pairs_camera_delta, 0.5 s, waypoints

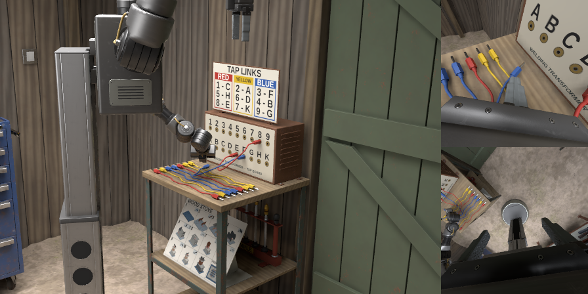R 60 -333 1510, -2 97 26, 21 26 -94, 110. L -74 59 2307, 3 43 90, 100 3 -4, 0. Base. Camera 1510, 2 -97 -26

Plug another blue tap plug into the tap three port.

R: position x=-1 y=+0 z=+0 | L: position x=+5 y=+10 z=+9 rotation rx=+0.3 ry=-0.5 rz=-0.6 grip=+1 | base forward=+0 left=+0 turn_left=+0.0
